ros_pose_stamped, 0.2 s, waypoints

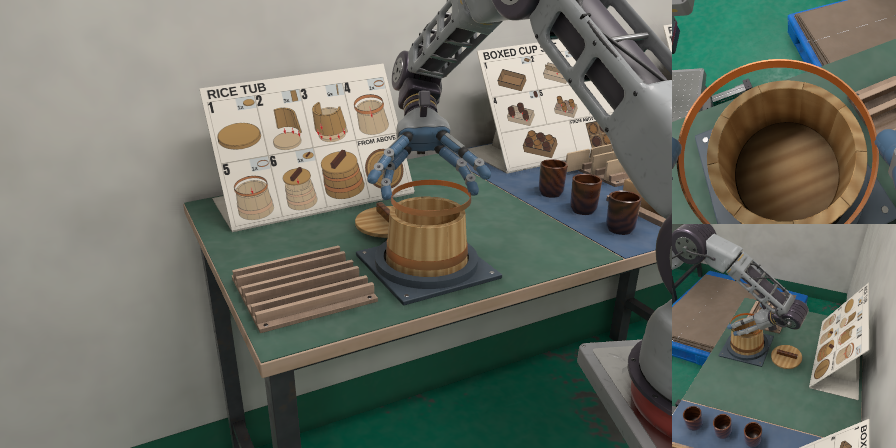R 550 -424 155, 5 83 -56, 100 -5 0, 126, tips 19 -92 137, 18 92 137, -18 68 146, -18 -77 143. Camera 723 543 562, -1 -90 -44, -100 4 -5
pose: {position: {x: 0.5498, y: -0.4240, z: 0.1553}, orientation: {x: -0.640, y: -0.608, z: -0.342, w: 0.322}}
gripper: {position: 0.1261}
thumb: {thumb_x: 0.0187, thumb_y: -0.0923, thumb_z: 0.1365}
index: {index_x: 0.0184, index_y: 0.0925, index_z: 0.1369}
middle: {middle_x: -0.0184, middle_y: 0.0680, middle_z: 0.1458}
ring: {ring_x: -0.0184, ring_y: -0.0768, ring_z: 0.1433}

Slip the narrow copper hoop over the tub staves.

pose: {position: {x: 0.5592, y: -0.4247, z: 0.1485}, orientation: {x: -0.653, y: -0.593, z: -0.351, w: 0.314}}
index: {index_x: 0.0184, index_y: 0.0924, index_z: 0.1364}
middle: {middle_x: -0.0184, middle_y: 0.0556, middle_z: 0.1487}
ring: {ring_x: -0.0184, ring_y: -0.0645, ring_z: 0.1472}
